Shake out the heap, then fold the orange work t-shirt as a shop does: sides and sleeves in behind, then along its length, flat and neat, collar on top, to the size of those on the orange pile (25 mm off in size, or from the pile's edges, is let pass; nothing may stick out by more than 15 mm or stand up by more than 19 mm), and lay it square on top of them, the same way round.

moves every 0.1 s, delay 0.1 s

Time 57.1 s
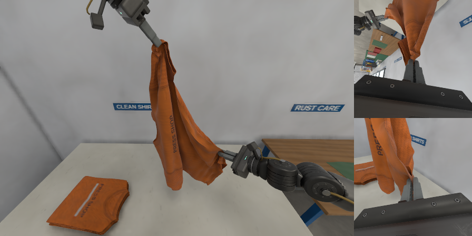C530 R552602356441532574563462568004e647585271 L486499367554571546452481586003e417482290 E502530

R532479517501502489500 L501499516508501503500
R531479517502502490500 L501499516508501503500
R531478517502502489500 L501499516508501504500
R530478517502503489500 L502498516508501504500e507499500
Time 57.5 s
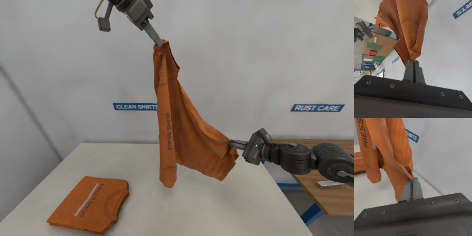C530 R565593362448539576559452565004e650576271 L487498374551568552455469584003e420483291 E502530

R530477518502503489500 L502498516508501503500e505499500
R529478518501503490500 L502498515508502503500
R528476518501502490500 L502498516509502503500
R527475518502502489500 L501498516508501504500
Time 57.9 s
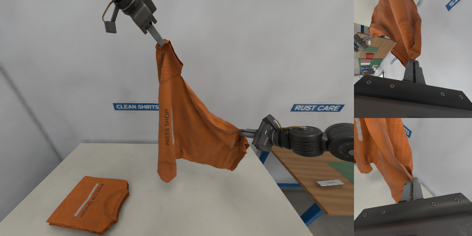C530 R577584370457544579553442562004e650568274 L488498380549565559459458581003e422483292 E502530

R526475518502502489500e498481508 L501498516508501504500
R525475518502502489500 L502498514508501504500
R524474518502502489500 L503498514508500505500
R523473518502502489500 L503498514508500506500
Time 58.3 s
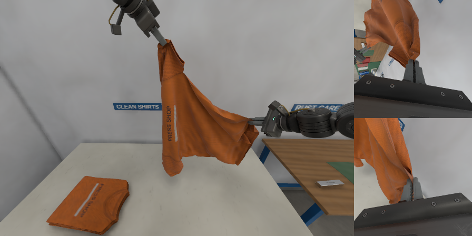C530 R588573378466548581545432559004e648561277 L489497387546561565463447576003e425483293 E502530

R523473518502501489500 L503499514508501506500
R522472518502501488500 L503499514508501506500
R521471518502501488500 L502498515508500506500
R521470518502501488500 L502498514508500506500
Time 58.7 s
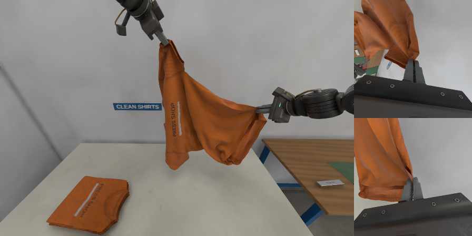C530 R597562385475551583534424556004e645554283 L490497393541557571469436570003e430484294 E502530

R520470518502501489500 L503499514508500506500
R520469519503501489500 L504498513507501506500
R519468519503501488500 L504498513507501506500
R519468519502501488500 L504498513508500506500
